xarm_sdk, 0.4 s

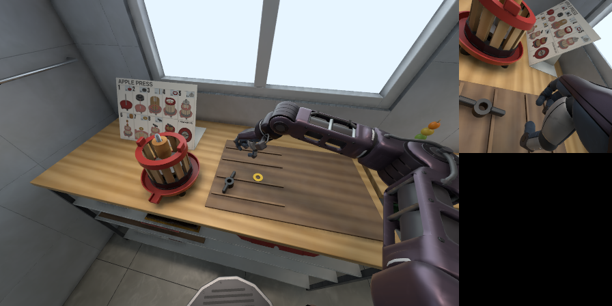R 512 -74 148, -1 1 -100, 72 69 0, 17, tips 14 19 92, 14 60 92, 5 37 62, -8 34 56, -18 33 50. Base. Camera 133 -5 527, 71 -3 -70, -4 -100 0
arm.set_servo_cartesian([512.2, -74.0, 148.1, 180.0, -1.0, 133.6])
arm.set_gripper_position(180)
arm.move_thumb(13.9, 18.5, 91.6)
arm.move_index(13.8, 59.7, 92.0)
arm.move_middle(5.3, 36.6, 62.3)
arm.move_ring(-8.3, 33.9, 55.8)
arm.move_little(-18.1, 33.0, 50.3)
base.move(0.0, 0.0, 0.0)

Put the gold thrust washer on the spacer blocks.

arm.set_servo_cartesian([508.6, -118.1, 77.7, 180.0, -0.5, 150.8])
arm.set_gripper_position(305)
arm.move_thumb(12.6, 11.1, 90.9)
arm.move_index(12.9, 67.5, 91.4)
arm.move_middle(5.2, 36.9, 63.0)
arm.move_ring(-8.3, 33.2, 55.9)
arm.move_little(-18.0, 33.1, 50.3)
